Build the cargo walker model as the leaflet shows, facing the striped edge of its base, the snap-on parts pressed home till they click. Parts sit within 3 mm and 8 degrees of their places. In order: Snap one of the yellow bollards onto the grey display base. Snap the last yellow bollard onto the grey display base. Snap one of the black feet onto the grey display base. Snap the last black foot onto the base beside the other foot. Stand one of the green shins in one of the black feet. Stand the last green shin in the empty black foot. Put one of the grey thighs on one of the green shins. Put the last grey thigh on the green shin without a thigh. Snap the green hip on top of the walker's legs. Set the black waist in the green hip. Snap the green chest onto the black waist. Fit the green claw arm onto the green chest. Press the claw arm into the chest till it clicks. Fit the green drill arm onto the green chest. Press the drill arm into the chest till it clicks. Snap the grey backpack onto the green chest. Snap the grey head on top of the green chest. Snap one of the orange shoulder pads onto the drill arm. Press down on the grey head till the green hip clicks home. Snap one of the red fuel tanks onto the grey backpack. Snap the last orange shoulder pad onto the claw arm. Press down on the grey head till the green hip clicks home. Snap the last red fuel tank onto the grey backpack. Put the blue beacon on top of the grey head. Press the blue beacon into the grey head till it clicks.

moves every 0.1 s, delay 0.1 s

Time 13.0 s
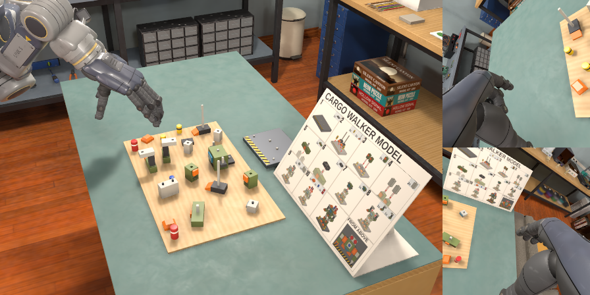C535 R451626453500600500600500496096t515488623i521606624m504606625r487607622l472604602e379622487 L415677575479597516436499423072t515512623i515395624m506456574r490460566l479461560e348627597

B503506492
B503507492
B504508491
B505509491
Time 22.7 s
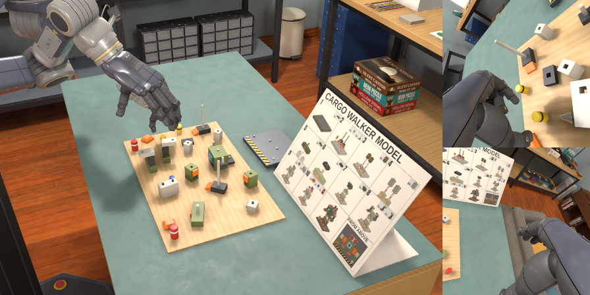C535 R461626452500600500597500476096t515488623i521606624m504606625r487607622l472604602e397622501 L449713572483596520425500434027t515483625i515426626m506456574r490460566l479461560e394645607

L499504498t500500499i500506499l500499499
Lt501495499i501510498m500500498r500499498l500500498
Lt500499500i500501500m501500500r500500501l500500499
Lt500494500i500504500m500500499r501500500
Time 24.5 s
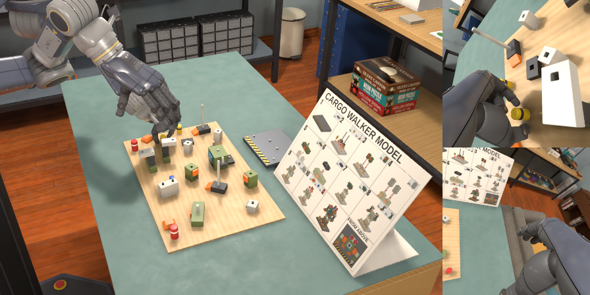C535 R461626452500600500597500476096t515488623i521606624m504606625r487607622l472604602e397622501 L449722572483597520425500433015t515474624i516432625m506456574r490460566l478461559e394649605

Lt500496500i500505500
Lt500496500i500505500
Lt500496500i500505500
Lt499496500i500505500
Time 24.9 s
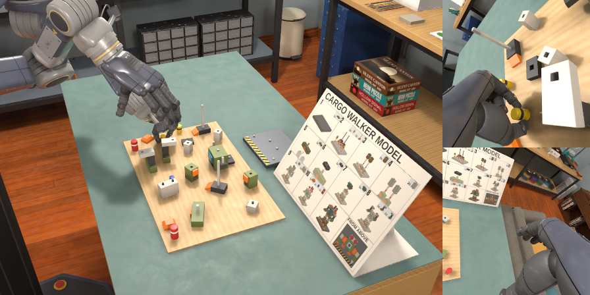C535 R461626452500600500597500476096t515488623i521606624m504606625r487607622l472604602e397622501 L449722572483597520425500433007t515469624i516438626m506456574r490460566l478461559e394649605

Lt500498499i500503499
Lt500493498i501508497m500500498r500500499l500499499
Lt501487496i502512495m500500497r500500497l501500497
Lt501486496i502513496l501499497
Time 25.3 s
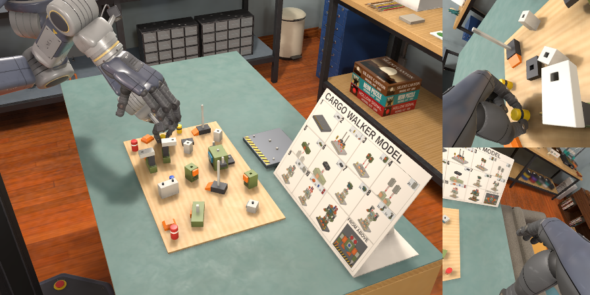C535 R461626452500600500597500476096t515488623i521606624m504606625r487607622l472604602e397622501 L449722572483597520425500433005t515469624i516440625m506456573r490460565l478461559e394649605

L499495500t502485495m500500497r500500497
L499490499i502512496m500500497r500500497l501499498
L501479499t502486496m500500497l500500498e502492504
L505469500i502514495m500500497r500500497l500500498e504488506
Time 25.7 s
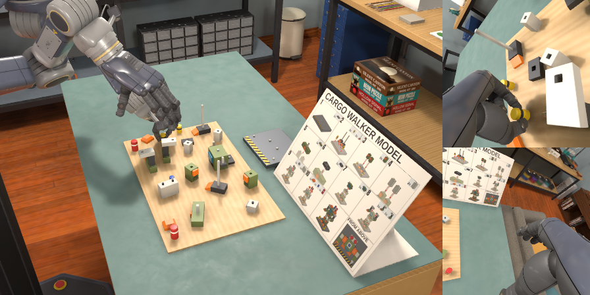C535 R461626452500600500597500476096t515488623i521606624m504606625r487607622l472604602e397622501 L449719572483597520425500433004t515467624i516440625m506456569r490460561l479460555e394647606

L516468501500501500500e510489504
L528472501500502500500i502513495m500500497r500499497l500499498e518491500
L540482501500502500500e526493496
L549491502500503500500m500500497r500499498l500499498e530495492
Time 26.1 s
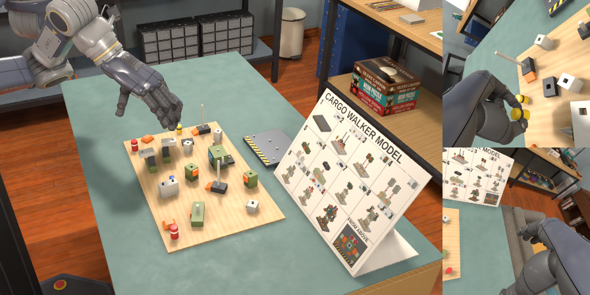C535 R461626452500600500597500476096t515488623i521606624m504606625r487607622l472604602e397622501 L459706572483597520424500435004t515468624i516440625m507456566r490459558l478460553e402643606

L553495502500504500500e532495489
L553496502500503500500e532494488
L553496502500503499500m500499498r500499499l500499499e532493486
L553495502500504499500e531492484
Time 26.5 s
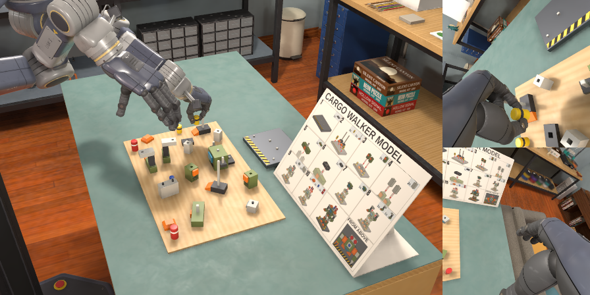C535 R461626452500600500597500476096t515488623i521606624m504606625r487607622l472604602e397622501 L483705573483596520421499438004t515467624i516440625m507456564r490459557l478459552e417640600

L553496502500504499500e531493481
L553496503500503499500r499499499e531492479
L552498503500503499500e531493475
L549501503501503498500e529494473
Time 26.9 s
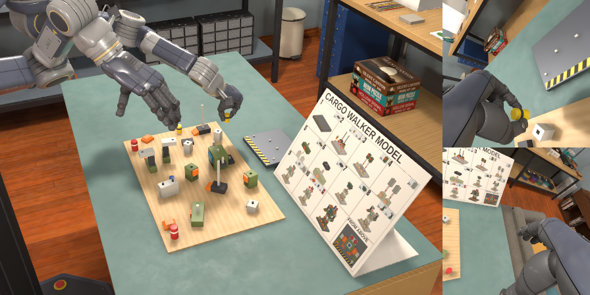C535 R461626452500600500597500476096t515488623i521606624m504606625r487607622l472604602e397622501 L507703575484597521418499443005t515467624i516440625m507455562r490458556l478458551e431636591

L538511502501503498500
L526519502
L513525502
L504526501
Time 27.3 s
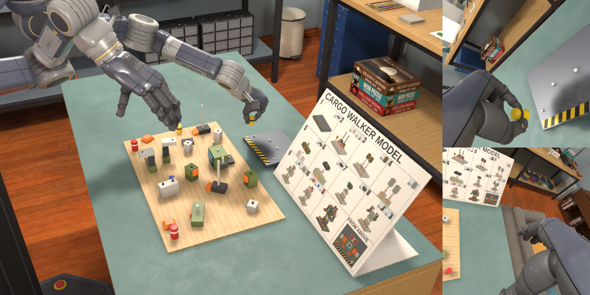C535 R461626452500600500597500476096t515488623i521606624m504606625r487607622l472604602e397622501 L523709575485597521416499445005t515467624i516440625m507455562r489457556l478458551e438638580

L499518500
L498509500
hold
hold
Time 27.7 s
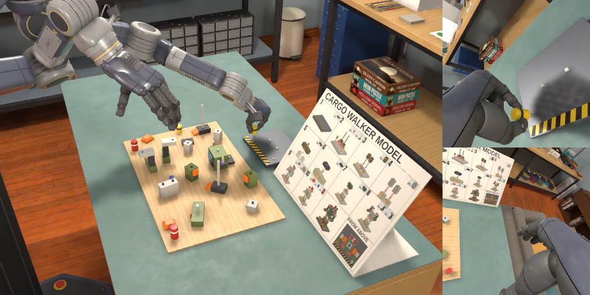C535 R461626452500600500597500476096t515488623i521606624m504606625r487607622l472604602e397622501 L524716576486597522416500445005t515467624i516440625m507455562r489457556l478458551e438641578

hold
L498501499
L498503499501500499500
L499503499
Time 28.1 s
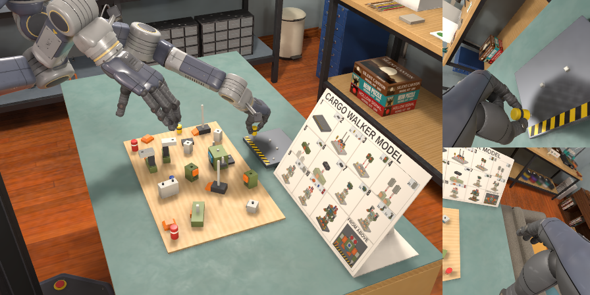C535 R461626452500600500597500476096t515488623i521606624m504606625r487607622l472604602e397622501 L524717576487597522416501445005t515467624i516440625m507455562r489457556l478458551e438641577

L499502499
L499502499
L499502499
L498501499
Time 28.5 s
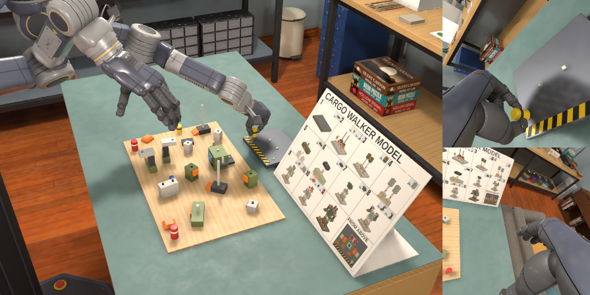C535 R461626452500600500597500476096t515488623i521606624m504606625r487607622l472604602e397622501 L524719576487597522416501445005t515468624i516440625m507455562r489457556l478458551e438642576

L498501499
hold
hold
L499499500t502483494i503517494m500500501
L499502500t503471488i505527487r500500501l501501501
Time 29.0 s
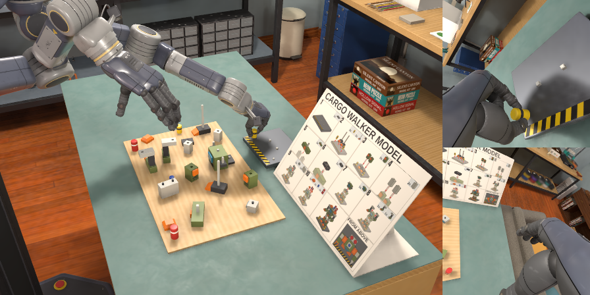C535 R461626452500600500597500476096t515488623i521606624m504606625r487607622l472604602e397622501 L524719575487597522416501445005t515467624i516440625m507455562r489457556l478458551e438642576

L499506500t505464482i507534481
L499508499t505464482i507534481
L499509499t506464482r500499499
L499510500500500501500i507534481m500500499l500499499
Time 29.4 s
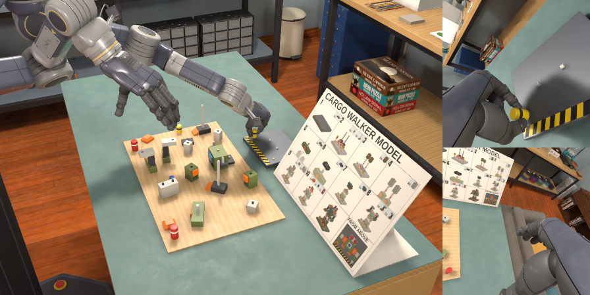C535 R460626452500600500597500476096t515488623i521606624m504606625r487607622l472604602e397622501 L524720575487597523416502445003t514466624i516441625m507455563r490458557l478459552e439643575

L498510500
L498510500
L498511501
hold
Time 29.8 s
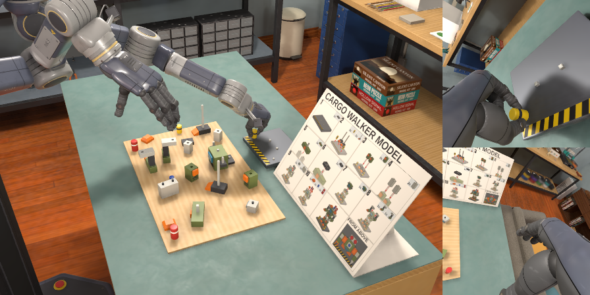C535 R461626452500600500597500476096t515488623i521606624m504606625r487607622l472604602e397622501 L524720575487596523416502445003t513467623i516441625m507455562r490457556l478458551e439643574

hold
hold
L497506500t503481493i503519492
L496501500500500500500t501500500i500500501
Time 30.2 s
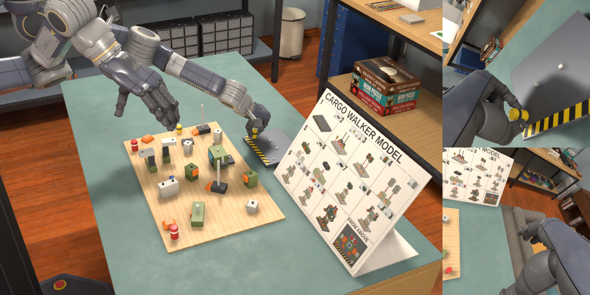C535 R461626452500600500597500476096t515488623i521606624m504606625r487607622l472604602e397622501 L524720575487596523416502445003t512467623i516441625m507455562r490457556l478458551e439643574

L496501500t500502500i500499500
L496500500t500502500i500498500
L496495500t500503500i500497499
L496487499t501508500i500492500m500500502r500501502l500501501
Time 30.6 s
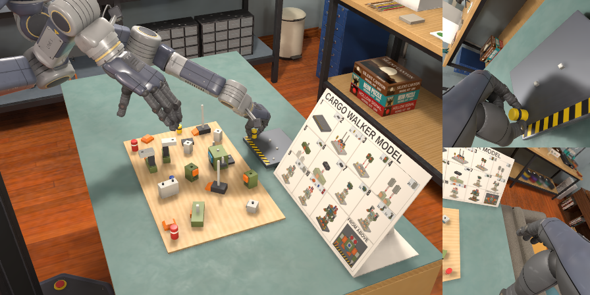C535 R461626452500600500597500476096t515488623i521606624m504606625r487607622l472604602e397622501 L524720575487596523416502445008t512469624i516438625m507455562r490457556l478458551e438643576

L493473500500499500500t502508501i500491500m500503504r500503504l501503503
L487464502499497499500i499492500m500500507r500501505l501502506e491487522
L473466505497494498500i499497500m500500506r500501503l501501504e483489530
L459472508495491498500t501500500m499500506r500499504l500500502e473496534
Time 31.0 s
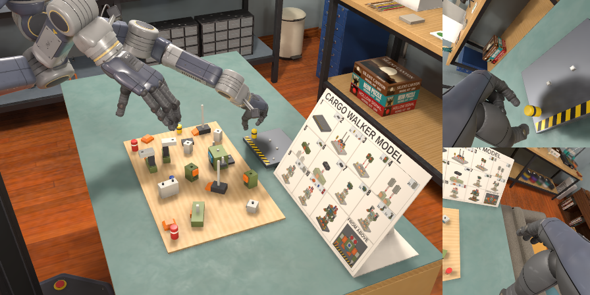C535 R461626452500600500597500476096t515488623i521606624m504606625r487607622l472604602e397622501 L519709576488597522418502443020t514477624i515429625m507456568r490459560l479460555e433639586

L449477510495489497500i500501500m499501505r500499503l500500502e464502535
L444480510495488496500m500500502r500499503e460505532
L442481510495487496500m500500502r500500502e457506528
L441482510494487497500l500500502e455506523
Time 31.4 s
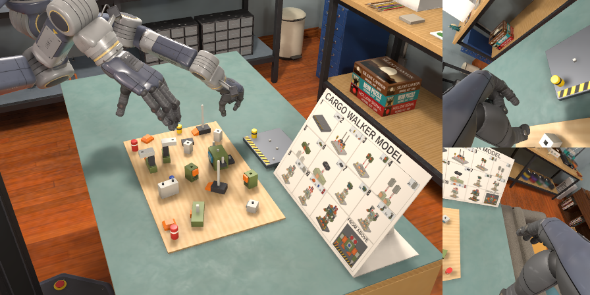C535 R461626452500600500597500476096t515488623i521606624m504606625r487607622l472604602e397622501 L497699580491599512429502430019t515477624i515429625m506457573r490458564l478460557e415640601

L442485510495487496500r500501501e453507518
L443490510495487496500r500501501e451509513
L446503510496488496500e450512508
L452516508497489497500m500499501r500501501l501501501e453514502
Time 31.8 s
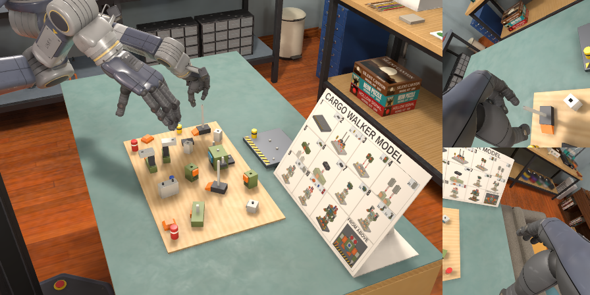C535 R461626452500600500597500476096t515488623i521606624m504606625r487607622l472604602e397622501 L472693585497600503444501417019t515477624i515429625m506457574r490459565l478460559e392644608

L467526505497492498500e465514496
L482533502498496499500e479512494
L492535500e490511494
L497531499e497510494
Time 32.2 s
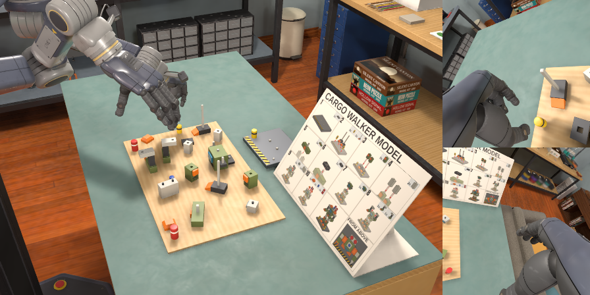C535 R461626452500600500597500476096t515488623i521606624m504606625r487607622l472604602e397622501 L460706587500600499452499412019t515477624i515429625m506456574r490460566l479461560e381650606

L499521499e499507496
L499510500e500503497
L498503500e500501499
Le501500500
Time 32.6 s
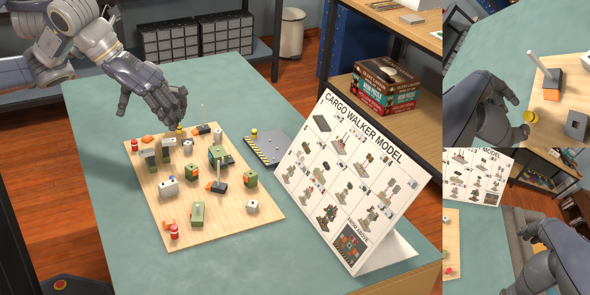C535 R461626452500600500597500476096t515488623i521606624m504606625r487607622l472604602e397622501 L460714587499600500452499412019t515477624i515429625m506456574r490460566l479461560e380652604

hold
hold
hold
hold
L499502499t500498500
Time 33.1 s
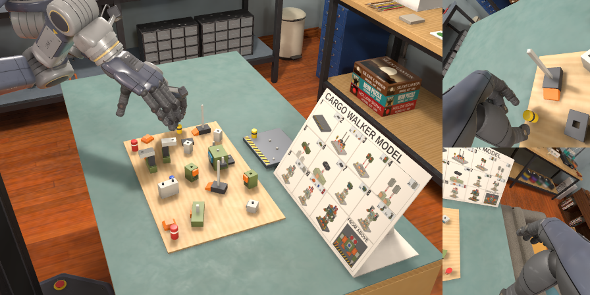C535 R461626452500600500597500476096t515488623i521606624m504606625r487607622l472604602e397622501 L460714587499600500452499412019t515477624i515429625m506456574r490460566l479461560e381652604

L500506499t501493499i501506499m500500498r500500499l500499498
L501513498t500498500i500501500m500500499r500499500l500500499
L501517499t501494499i501506499m500500499r500500499l500500499
L500514499t500503501i500499501m500500501r500500501l500500501
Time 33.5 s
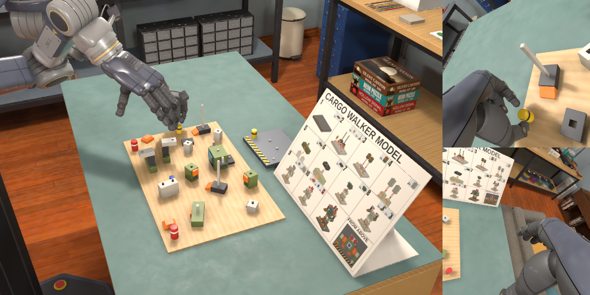C535 R461626452500600500597500476096t515488623i521606624m504606625r487607622l472604602e397622501 L461720587499600500452499412014t515473624i515432625m506456573r490459566l479461559e381654603

L499508499501499499500
hold
hold
hold
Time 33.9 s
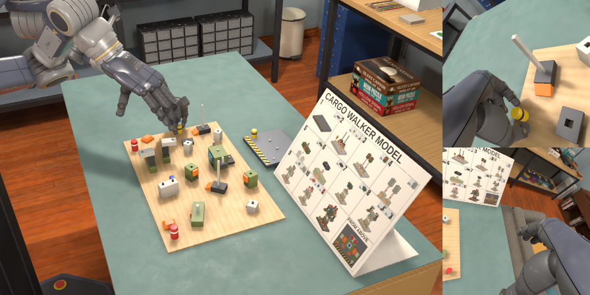C535 R461626452500600500597500476096t515488623i521606624m504606625r487607622l472604602e397622501 L461722587500600500453500412017t515475625i516431626m506457574r490460566l478461560e381655602

Lt500493500i500505500
hold
Li500506500
Lt500494500i500506500
Lt500495500i500506500
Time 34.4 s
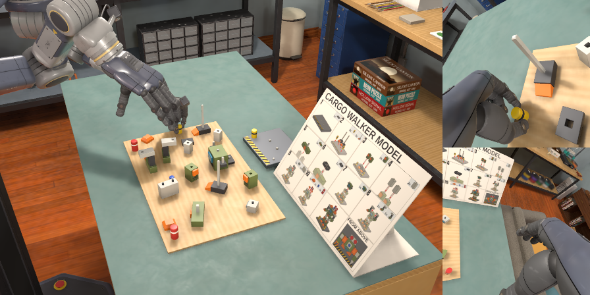C535 R461626452500600500597500476096t515488623i521606624m504606625r487607622l472604602e397622501 L461722587500600500453500412007t515469625i516436626m506456574r490460566l478461560e381655602

Lt500497500i500502500
Lt500495498i501506498r500500499l501500499
Lt501489496i502511496m500500497r500500497l501500497
Lt501485494i502515494
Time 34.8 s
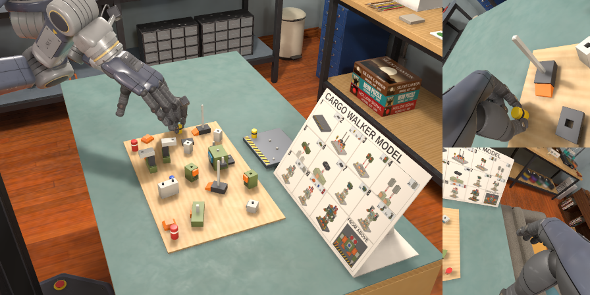C535 R461626452500600500597500476096t515488623i521606624m504606625r487607622l472604602e397622501 L461722587500600500453500412005t515467625i516438626m506456574r490460566l479461559e381655602

Li502514495m500500497r500500497
L499497499t501485495i502514495m500500497r500500497l501500498
L499493499m500500497l501500498
L499484500m500500497r500500497l500500498e501493505
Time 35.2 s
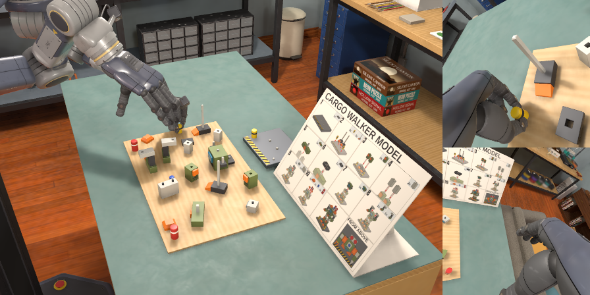C535 R461626452500600500597500476096t515488623i521606624m504606625r487607622l472604602e397622501 L461721587500600500453500412004t515466624i516439625m506456570r490460562l479461556e381655602

L498472500m500500497r500500497l500500498e501489508
L501464498500501500500e504488508
L506461496500502500500m500500497r500499497l500499498e509489507
L515463490500506500500e519490505
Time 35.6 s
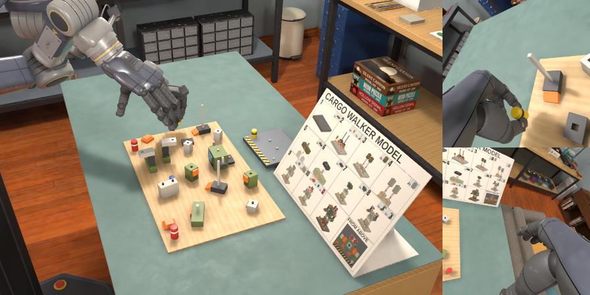C535 R461626452500600500597500476096t515488623i521606624m504606625r487607622l472604602e397622501 L462709587500600500452500412004t515466624i516439625m507456567r490460559l479461554e383650606

L527467483500509500500m500500497l500499498e531490503
L537477478500512500500e539490499
L543490475500514500500m500499498r499499499l500499499e542491495
L546500474500515500500
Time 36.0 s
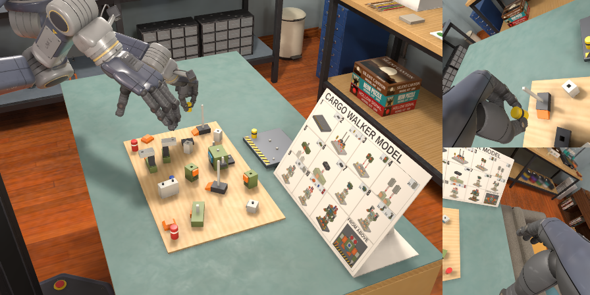C535 R461626452500600500597500476096t515488623i521606624m504606625r487607622l472604602e397622501 L475697579500600500439500421004t515466624i516439625m507456563r490459557l479459552e399645605

L546508473500515500500
L545512473500515499500r500498499e536498484
L545514473500515499500e535496482
L546514474500515499500e534497480
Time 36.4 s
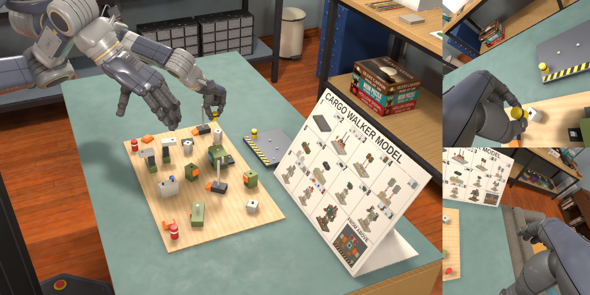C535 R461626452500600500597500476096t515488623i521606624m504606625r487607622l472604602e397622501 L497701567499600500423500437004t515466624i515439625m507455563r490457556l478459551e416644598

L546514474500515499500e533497477
L546513474500515499500e532496474
L546513474500515498500e531496470
L544513475500515498500e530496467
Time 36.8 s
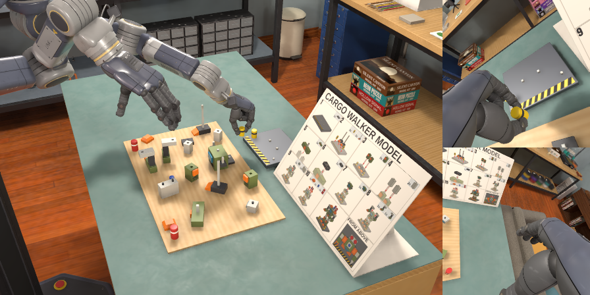C535 R461626452500600500597500476096t515488623i521606624m504606625r487607622l472604602e397622501 L518707555499600500410499456004t515466624i515439625m507455563r490457556l478459551e431642586

L542512476500514499500e528496464
L534511481500511499500e522498466
L522510488500508498500e514501474
L511509495
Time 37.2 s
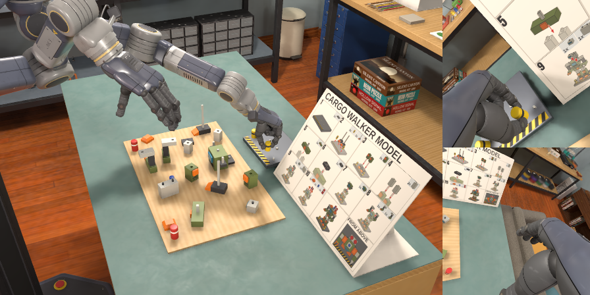C535 R461626452500600500597500476096t515488623i521606624m504606625r487607622l472604602e397622501 L535713545499600500403499474004t515466624i515439625m507455563r490457556l478459551e441641572

L503509499500501499500
L499506500
hold
L499500500
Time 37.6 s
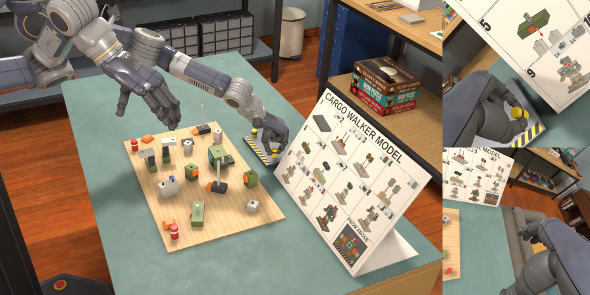C535 R461626452500600500597500476096t515488623i521606624m504606625r487607622l472604602e397622501 L537716544500600500403500477004t515466624i515439625m507455563r490457556l478459551e442642569

hold
hold
L498501500501500499500
L497503500501500498500
